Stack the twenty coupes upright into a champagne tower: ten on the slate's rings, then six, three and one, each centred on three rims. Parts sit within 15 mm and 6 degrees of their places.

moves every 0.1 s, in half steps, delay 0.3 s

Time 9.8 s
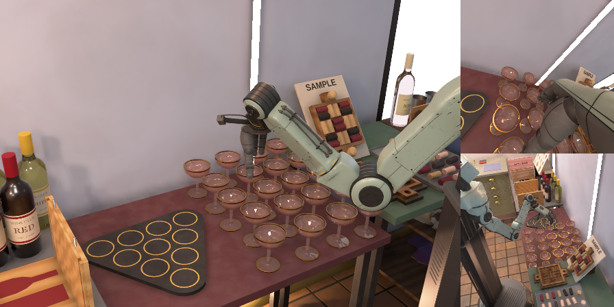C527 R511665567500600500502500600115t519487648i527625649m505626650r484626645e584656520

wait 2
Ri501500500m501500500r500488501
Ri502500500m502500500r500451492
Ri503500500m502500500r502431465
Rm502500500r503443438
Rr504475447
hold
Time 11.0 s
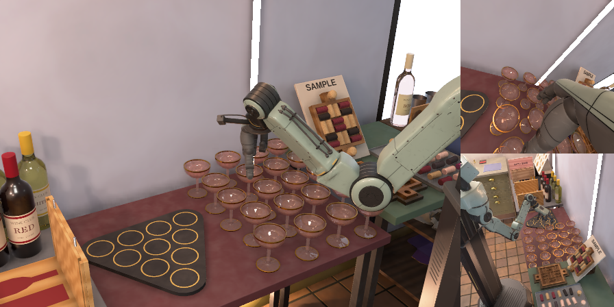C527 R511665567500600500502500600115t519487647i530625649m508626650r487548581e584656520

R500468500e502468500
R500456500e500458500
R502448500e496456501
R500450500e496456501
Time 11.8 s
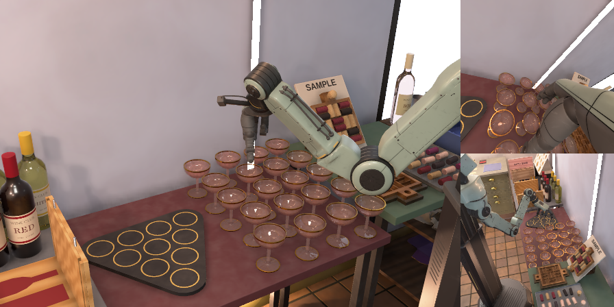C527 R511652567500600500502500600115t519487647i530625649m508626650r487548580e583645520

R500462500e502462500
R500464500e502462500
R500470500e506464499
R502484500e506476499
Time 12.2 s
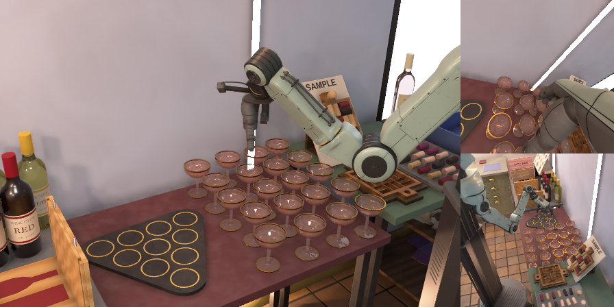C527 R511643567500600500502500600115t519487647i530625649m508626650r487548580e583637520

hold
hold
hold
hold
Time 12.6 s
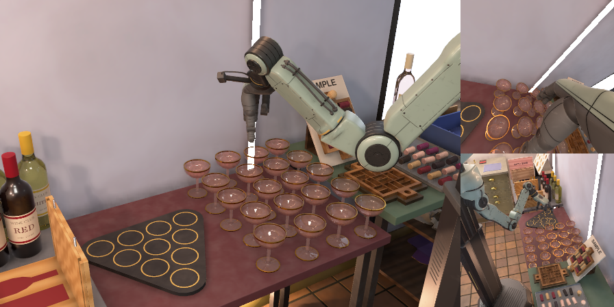C527 R511638567500600500502500600115t519487647i530625649m508626650r487548580e584629520

hold
B500500498
B500500493
B500500487
B500500480
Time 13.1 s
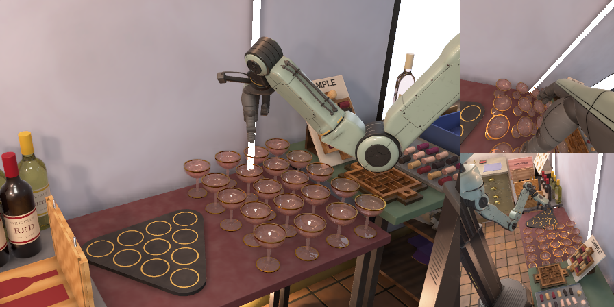C527 R511638567500600500502500600115t519487647i530625649m508626650r487548580e584629520

B500500473
B500500467
B500500462
B500500457
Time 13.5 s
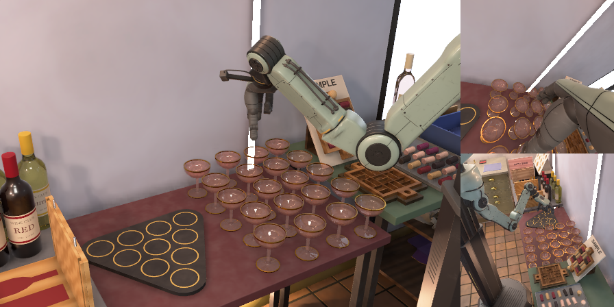C527 R514638572500600500506500600115t519487647i530625649m508626650r487548580e585629521

B500500451
R502498502 B500500447
B500500443
R502500500 B500500440
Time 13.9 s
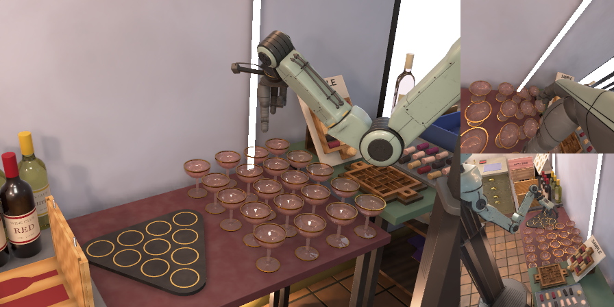C527 R525638586500600500517500598115t519487647i530625649m508626650r487548580e590629527

B500500437
B500500435
B500500434
B500500433
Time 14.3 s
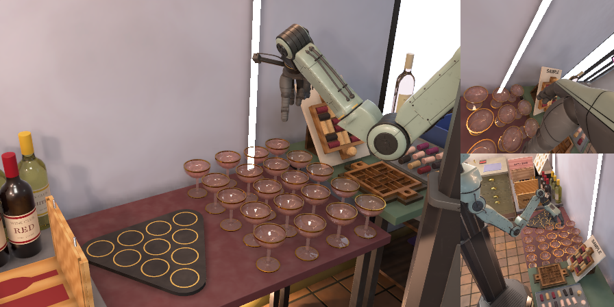C527 R544638604500600500534500594115t519487647i530625649m508626650r487548580e597629535

B500500432
B500500433
B500500434
B500500436
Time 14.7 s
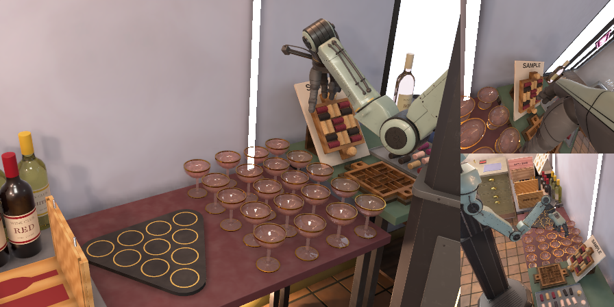C527 R570638620500600500553500585115t519487647i530625649m508626650r487548580e608629542

B500500439
B500500442
B500500445
B500500449
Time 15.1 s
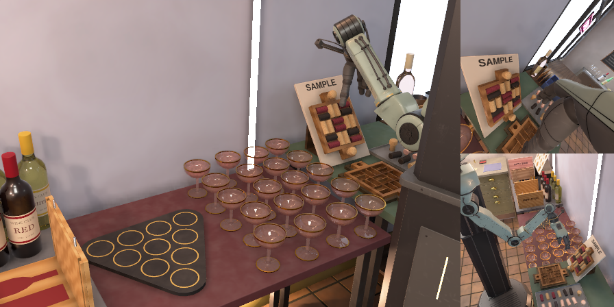C527 R599638631500600500569500572115t519487647i530625649m508626650r487548580e620629546

B500500454
B500500459
B500500464
R498500500 B500500470
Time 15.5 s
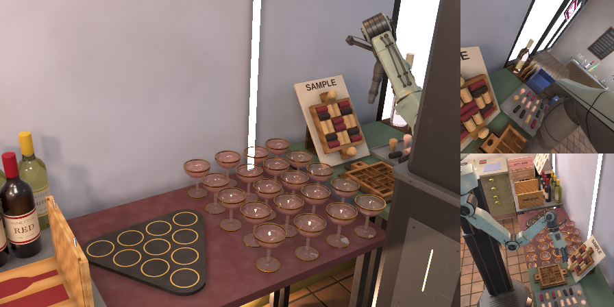C527 R624638635500600500580500560115t519487647i530625649m508626650r487548580e631629548

B500500477
B500500483
R498498500 B500500490
hold
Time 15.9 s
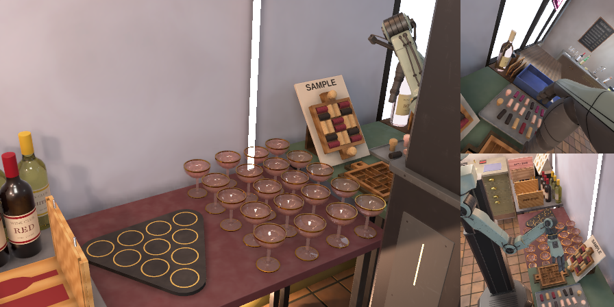C527 R641638635500600500587500550115t519487647i530625649m508626650r487548580e638629548

R498500500 B493500500
B482500500
B469500500
B459500500
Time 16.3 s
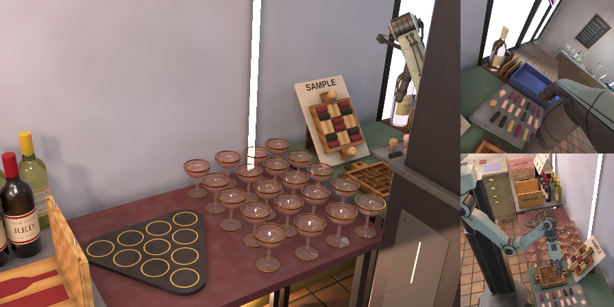C527 R646638635500600500588500547115t519487647i530625649m508626650r487548580e640629548

B451500501
B448500501
B447500500
B450500500
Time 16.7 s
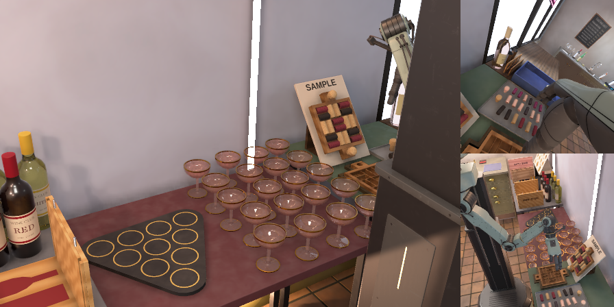C527 R635638630500600500588500547115t519487647i530625649m508626650r487548580e629629543

B456500500
B465500500
B475500500
B488500500
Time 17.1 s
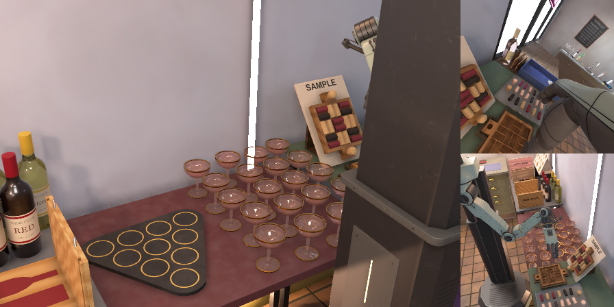C527 R614638618500600500588500547115t519487647i530625649m508626650r487548580e608629532

B497500502
B501500505
B501500510
B500500515
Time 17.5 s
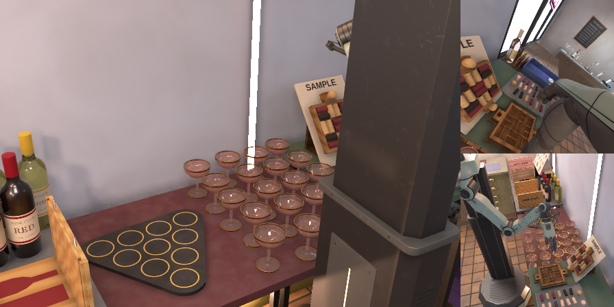C527 R603638613500600500588499547115t519487647i530625649m508626650r487548580e598629526

B500500520
B500500524
B500500529
B500500533
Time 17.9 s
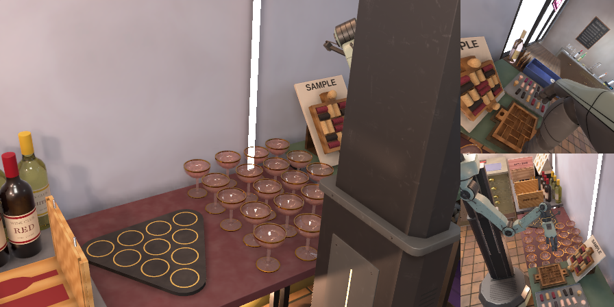C527 R600638613500600500587500549115t519487647i530625649m508626650r487548580e597629526

R498500500 B500500537
B500500540
B500500544
B500500548
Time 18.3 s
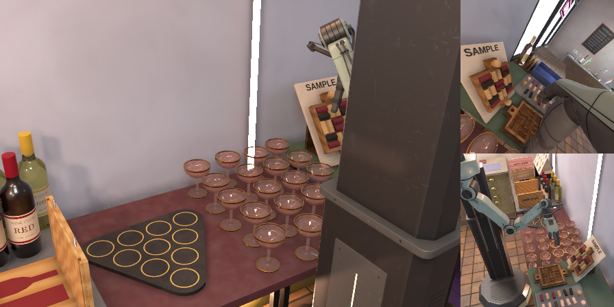C527 R587638613500600500582500557115t519487647i530625649m508626650r487548580e591629526

B500500551
B500500554
B500500557
B500500560
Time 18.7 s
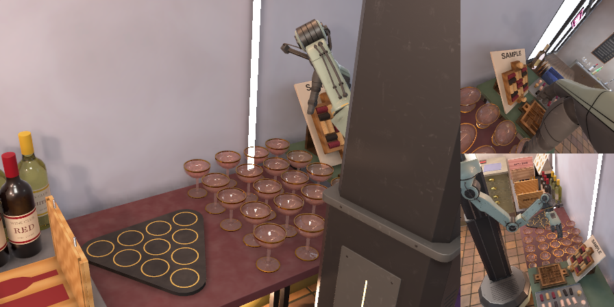C527 R567638611500600500574500567115t519487647i530625649m508626650r487548580e583629525

B500500562
B500500564
R498500500 B500500566
B500500567
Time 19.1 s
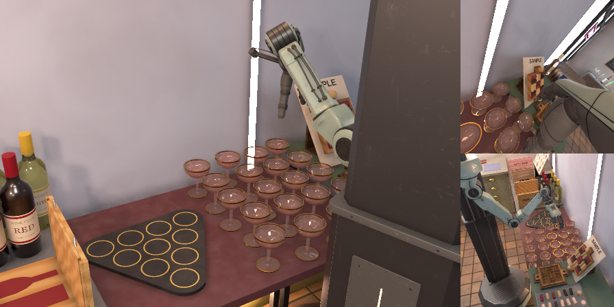C527 R542638604500600500561500579115t519487647i530625649m508626650r487548580e572629522

B500500568
B500500569
B500500570
B500500570
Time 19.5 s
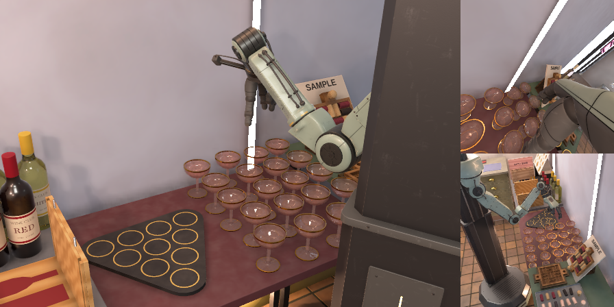C527 R514638590500600500544500590115t519487647i530625649m508626650r487548580e561629516

B500500569
B500500569
B500500569
B500500568
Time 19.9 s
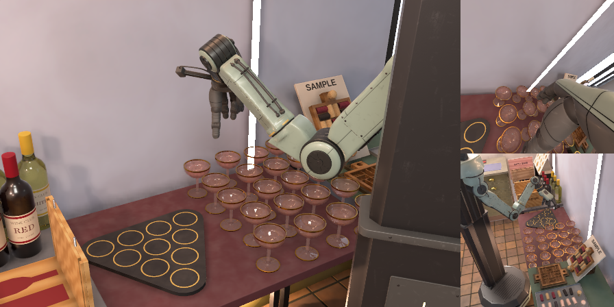C527 R489638570500600500523500597115t519487647i530625649m508626650r487548580e551629508

B500500566
R502498500 B500500564
B500500562
B500500559
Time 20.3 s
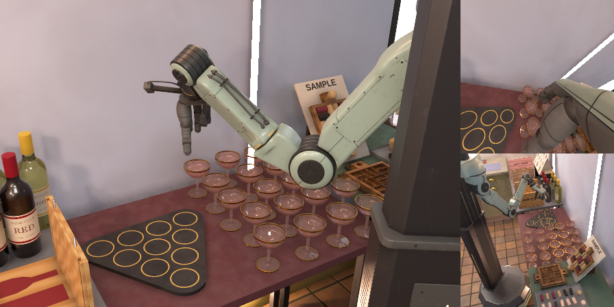C527 R469638545500600500502500600115t519487647i530625649m508626650r487548580e542629497

B500500557
B500500555
B500500551
B500500548
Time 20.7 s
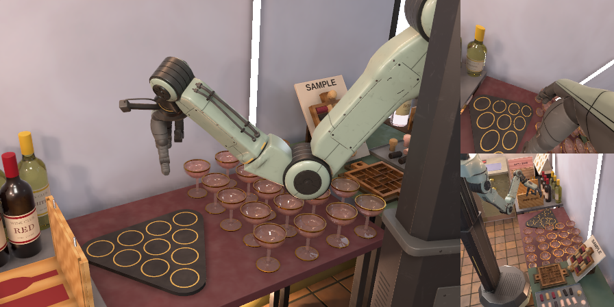C527 R457638519500600500483500599115t519487647i530625649m508626650r487548580e537629487

B500500544
B500500541
B500500537
R502500502 B500500533
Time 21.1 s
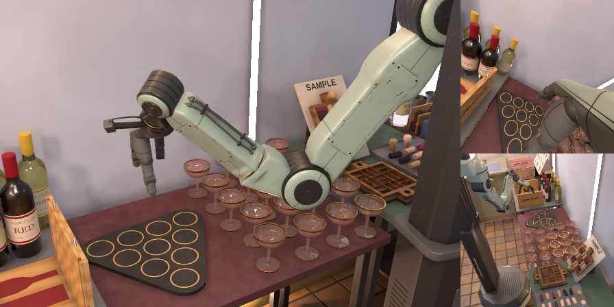C527 R450638496500600500467500594115t519487647i530625649m508626650r487548580e534629477

B500500528
B500500523
B500500519
B500500515
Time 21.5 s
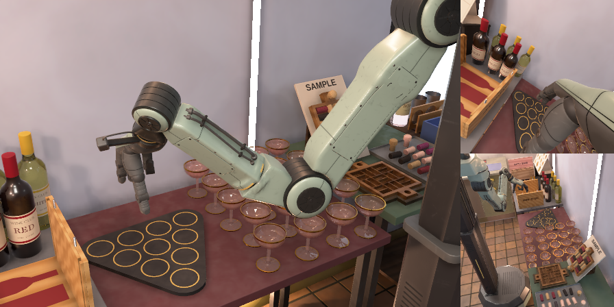C527 R447638479500600500456500590115t519487647i530625649m508626650r487548580e533629470

R500500502 B500500511
B500500506
hold
hold
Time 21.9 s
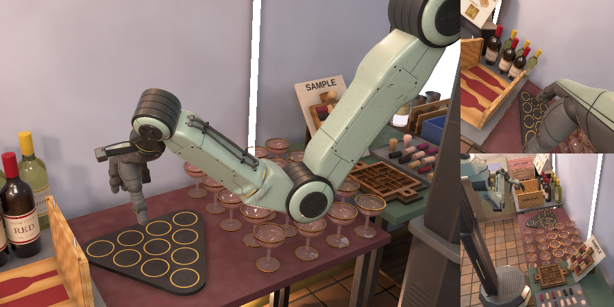C527 R446638470500600500451500587115t519487647i530625649m508626650r487548580e533629466

R506506513500492500500t500501501i500496501m500499500
R514512528500484500500t500505501i500493501m500495500
R524518546500482500500t500508501i500494500m500492500
R532526561500482500500t500510501i500496500m500490500
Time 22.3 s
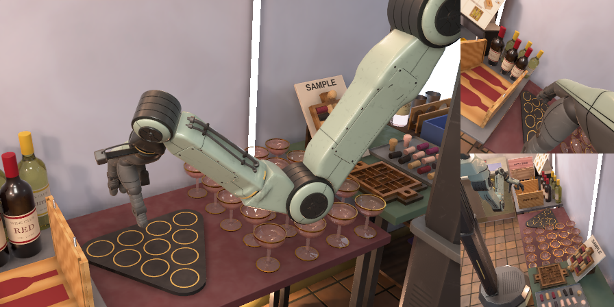C527 R446638468500600500450500587115t519487647i530625649m508626650r487548580e533629465

R540534574500482500500t500508501i500496500m500495500
R543536583500482500500t500502501i500499500m500499500
R544538585500482500500t500498500i500497500m500498500r500500499
R544538585500484502500t500494498i500499500m500499500r499500500
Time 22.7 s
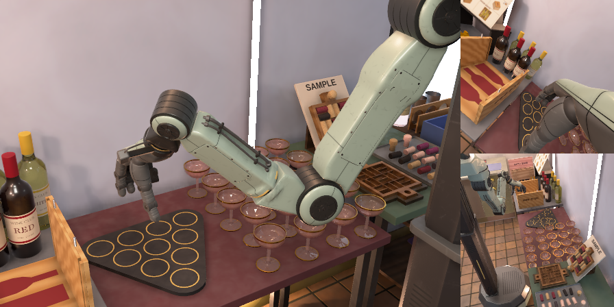C527 R451642478500600500439500579104t520494648i530617650m508617650r487548580e541635472

R544538585500484502500t500499499i500498500m500498500r499500500
R544538585500482500500t500501499r500500501
R544538585502482500500t500503500r501500500
R544538585502482500500i500499500m500498500
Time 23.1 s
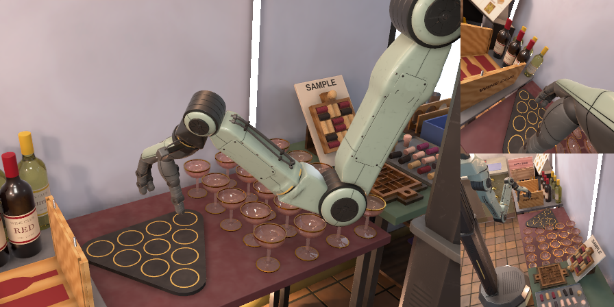C527 R460651497500600500429500570100t520495650i530614650m508614650r487548579e557641481

R544538585502484500500t500507501i500496500m500496500r500500497
R544538587502484500500t500502500i501500500m501500500r499500500
R544538587500482500500t500502500i500499500m500499500
R544538585500482500500t500498499i500502500m500502500r500500501
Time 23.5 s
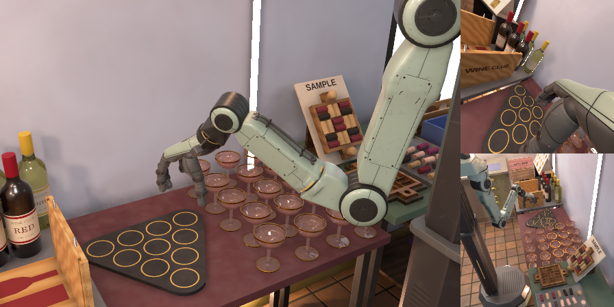C527 R470659516500600500419500559097t520497649i530613650m508613650r487548580e570644485

R544540585502484500500
R544540585502484500500
R544540585502482500500
R544540585502482500500
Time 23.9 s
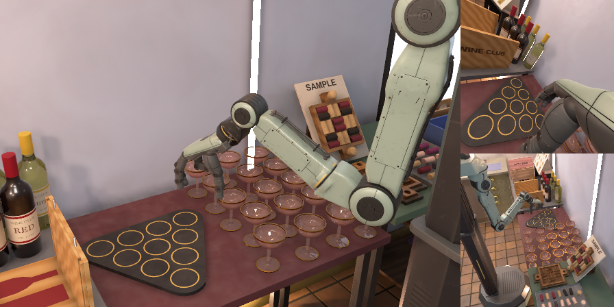C527 R480668535500600499412500547092t520500649i531611650m508612650r486548579e577645486

R543542583502482498500
R541540583502482498500
R536538572500484500500
R530534559500484500500
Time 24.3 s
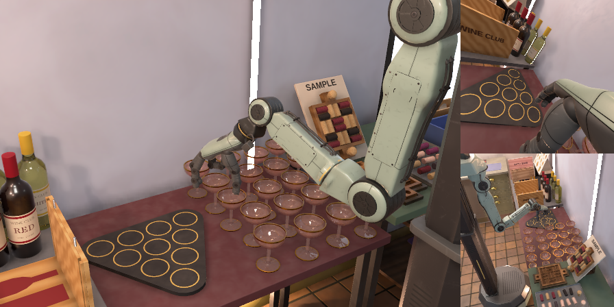C527 R490677554499600499406500534095t520499649i531613650m508613650r486548579e577644490

R521528539502488498500
R513520522502494498500
R505510509
R500504502
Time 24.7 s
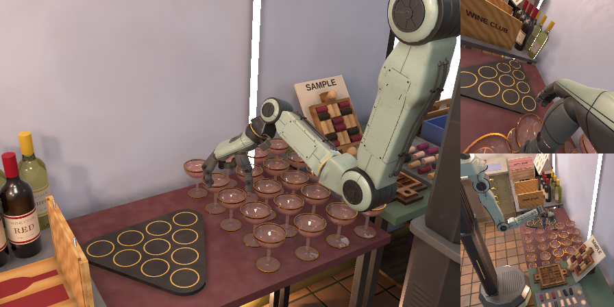C527 R498686570499600499402500521095t520499649i531613650m508613650r486548579e575643498

hold
hold
hold
hold
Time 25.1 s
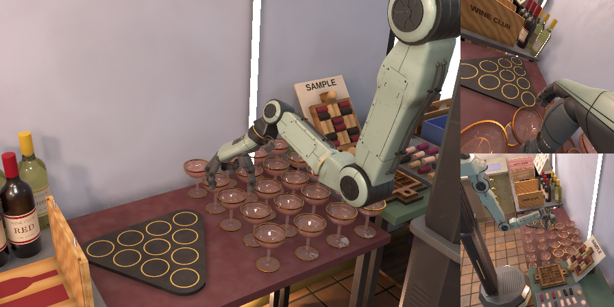C527 R499688574500600500402500519095t520499649i531613650m508613650r486548579e574643500

hold
R498500498
hold
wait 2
R502514500
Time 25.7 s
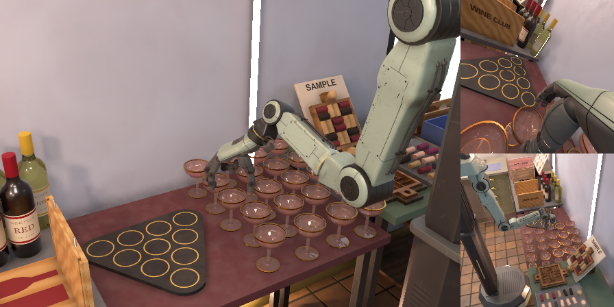C527 R499689573500600500402500519095t520499649i531613650m508613650r486548579e574643500

R502530498t500501500i500499500m500499500
R500534498
R500528500t500503500m500498500
R500518500t500506500i500496500m500495500
R500510500t500508500i500492500m500492500
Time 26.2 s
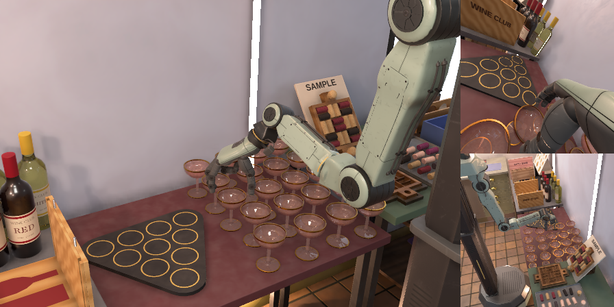C527 R499692573500600500402500519094t520499649i531612650m508613650r486548579e574643499

Ri500490500m500490500
Rt499505500i500495500m500495500
Rt499503500i500501500m500499500
Rt500509500i500499500m500499499r500500498
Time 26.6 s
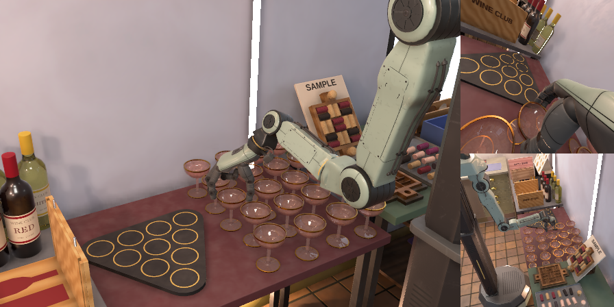C527 R499696573500600500402500519083t520505649i530608650m508607650r486548579e575643499

Rt501514500i500496500m500495499r500500496
Rt501514500i500494500m500493499
Rt501514500i499492500m500492499r500500496
Rr500500497
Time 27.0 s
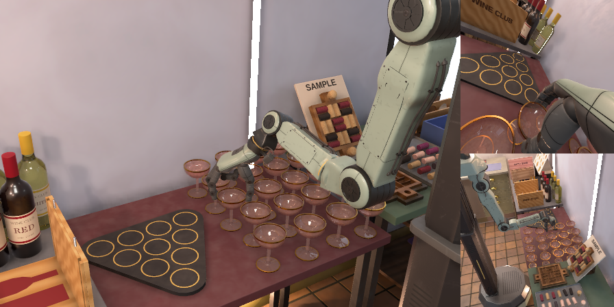C527 R499696573500600500402500519080t519507648i531605650m508606650r486548579e575643499

R500496500m500492500r500501497
R500484500r500501497
R496470497
R473464490500502502500r500501497
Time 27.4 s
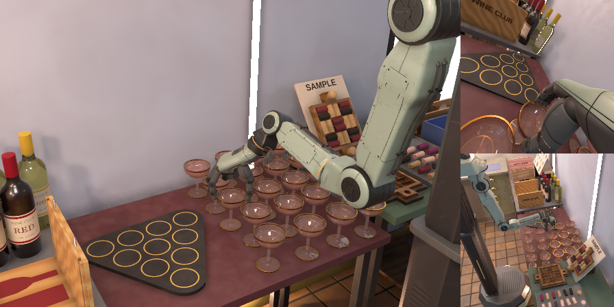C527 R499696573500600500402500519078t520508649i530605650m508605649r486548574e575643499

R446466480500506502500
R423472473500508500500
R408480466500508500500r500501498
R402488464500508500500
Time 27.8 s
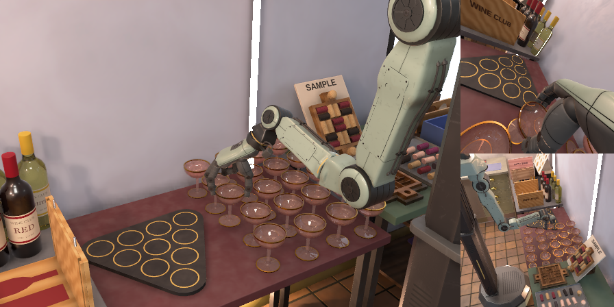C527 R497691572500600500402500520078t520508649i530604650m508605650r486550570e574643499

R402490464500508500500
R404492462500508502500
R404494464500508502500
R404496464500506502500
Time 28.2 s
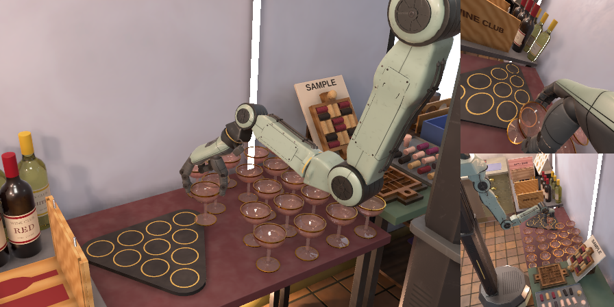C527 R477687565500600500403500526078t520508649i530604650m508605650r486551568e567642501

R403496462500506502500
R403496462500508502500
R402498464500508502500
R402498464502508500500
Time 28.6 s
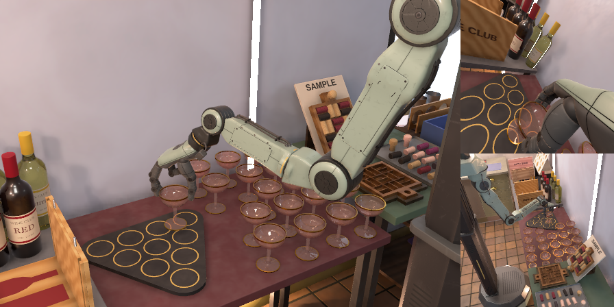C527 R456685557500600500405500531078t520508649i530604650m508605650r486551567e556638503

R404498464502508500500
R404500466500508502500
R408502468500508502500
R419504472502508502500
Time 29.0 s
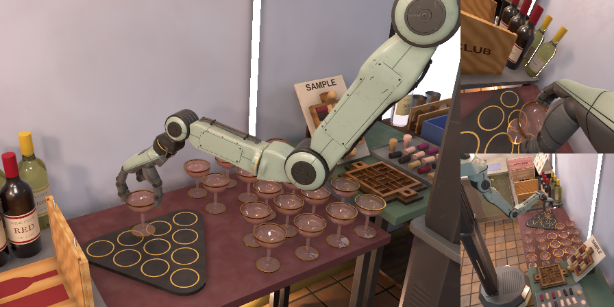C527 R434685548501600500407501537078t520508649i530604650m508605650r486551567e541632504

R433506476502508502500
R454508483
R473510490500502502500
R490508499
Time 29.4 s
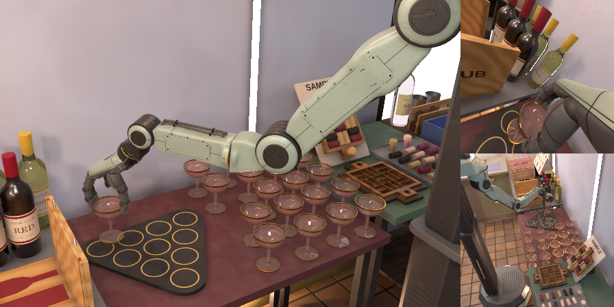C527 R414686541501600500410500543078t520508649i530604650m508605650r486551567e524622504

hold
hold
hold
hold
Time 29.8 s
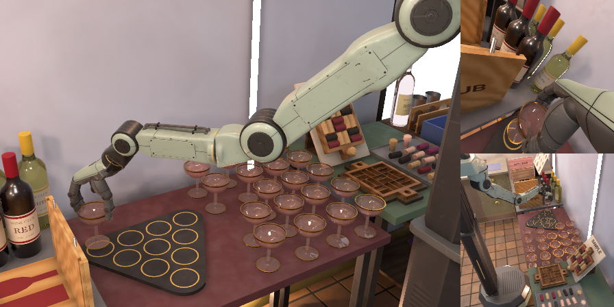C527 R406688538500600500411500545078t520508649i530604650m508605650r486551567e516615503

hold
R502512502
R502522502
R500522502
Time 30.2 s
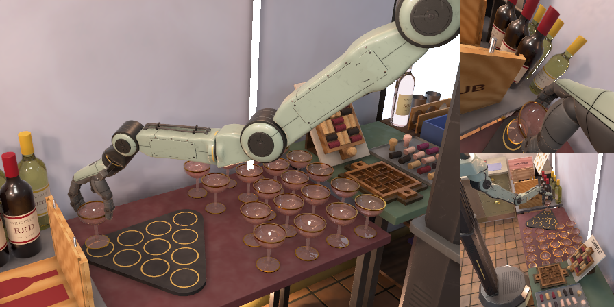C527 R407688538500600500411500545078t520508649i530604650m508605650r486551567e517616503

R500516500
R500510500
R500506500t501511500i500495500m500494499r500501500
Rt500504500i500498500m500498500r500501500
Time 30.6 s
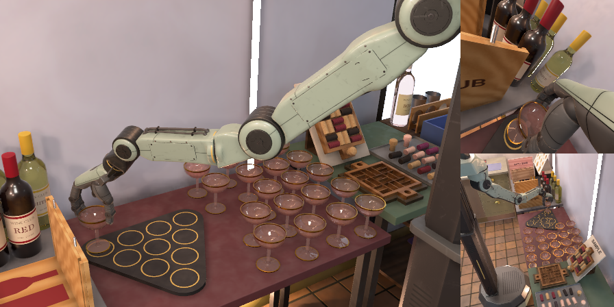C527 R407692538500600500411500545078t520508649i530604650m508605650r486551567e516614504

Rt500499500i500501500m500501500r500499500
Rr500499500
R502500500i500501500m500501500
Rt500499500i500501500m500501500
Rt500497500i500503500m500503500
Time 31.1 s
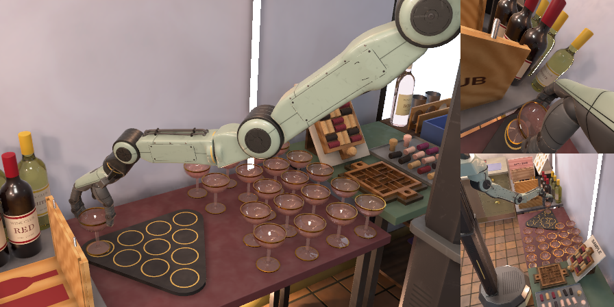C527 R406693538500600500411500545081t520506648i531606650m508606650r486551567e515614504

hold
Rm500501500r500499502
Rr500499506
R500498500r500498509
R500484500
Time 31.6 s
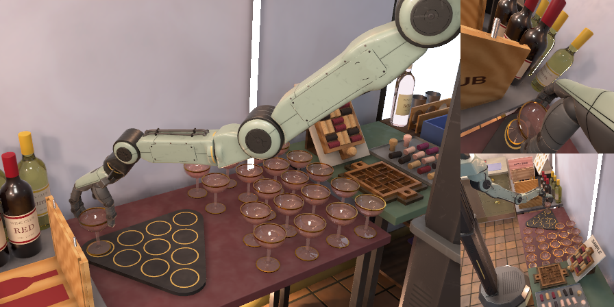C527 R407693539500600500411500545086t520504649i531609650m508609650r486551567e515614504

R504468503t499499500i500501500m500501500r500499505
R523460509t499496500i500504500m500504500r500500503
R542462516i500504500
R559466523t500497500r500500501
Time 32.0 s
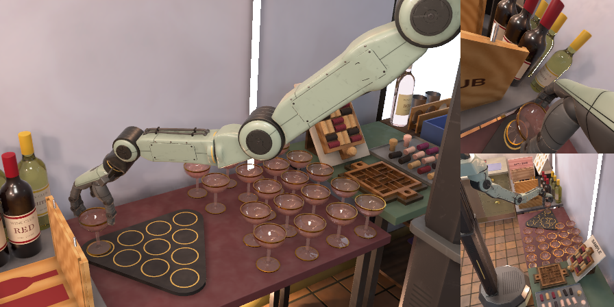C527 R407691539499600500411499545087t520503648i531609650m508609650r486548576e516615504

R577476529500498498500r500500501
R590486537
R596492538498498498500
R601496541
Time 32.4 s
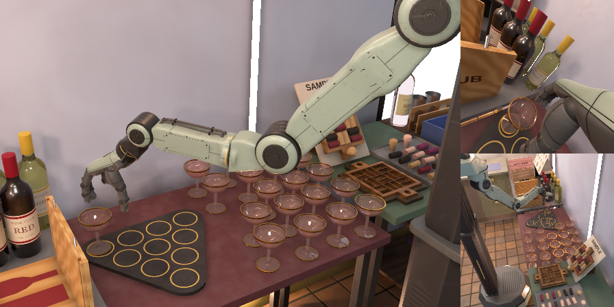C527 R417683543499600500411499545095t519499648i531613650m508613650r486548579e525623503

R603500543500498500500
R603502541
R605504542498498498500
R605506544
